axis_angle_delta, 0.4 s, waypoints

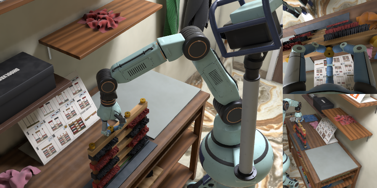R 468 163 286, 0 1 -100, 95 30 1, 20, tips 0 -19 132, 15 8 132, -16 8 132. Base. Camera 191 1180 1289, 11 -78 -61, -99 -14 -1

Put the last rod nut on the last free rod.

position: 0.2 -0.2 0.0; rotation: 0.00 0.01 -1.00 55.2; gripper: 0.5; thumb: 0.0 0.5 -0.3; index: -0.6 -0.3 -0.4; middle: 0.6 -0.5 -0.4
base: 0.0 0.0 0.0
